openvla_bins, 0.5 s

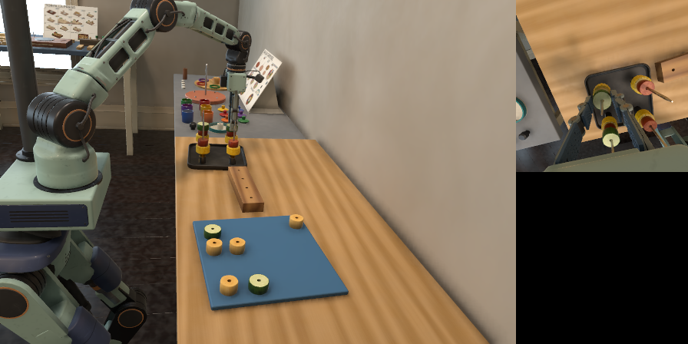R -90 -174 1455, -9 91 42, 17 43 -89, 39. Base. Camera 578, 9 -90 -42

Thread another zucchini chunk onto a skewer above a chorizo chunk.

128 128 128 128 128 128 107 128 128 128
